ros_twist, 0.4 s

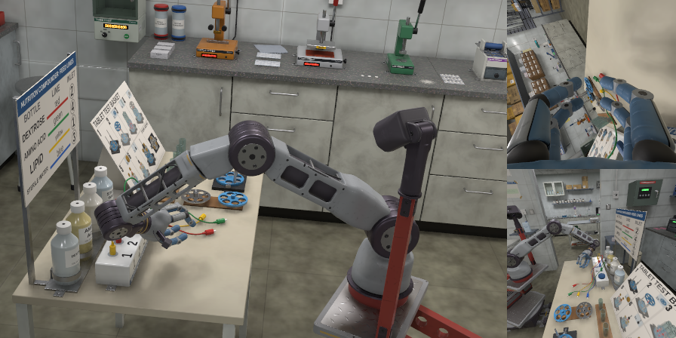R 828 149 99, -26 -88 -41, 39 29 -87, 26, tips 18 -21 146, 18 21 146, -18 21 147, -18 -21 147. Base. Camera -1 1514 1025, 38 -82 -42, -89 -45 7

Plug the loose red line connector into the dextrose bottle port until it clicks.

twist: {linear: {x: 0.003, y: -0.106, z: -0.010}, angular: {x: 0.42, y: -0.76, z: -0.94}}
gripper: {position: 0.026}
thumb: {thumb_x: 0.000, thumb_y: 0.000, thumb_z: 0.000}
index: {index_x: 0.000, index_y: 0.000, index_z: 0.000}
middle: {middle_x: 0.000, middle_y: 0.000, middle_z: 0.000}
ring: {ring_x: 0.000, ring_y: 0.000, ring_z: 0.000}
cmd_vel: {linear: {x: 0.000, y: 0.000}, angular: {z: 0.000}}
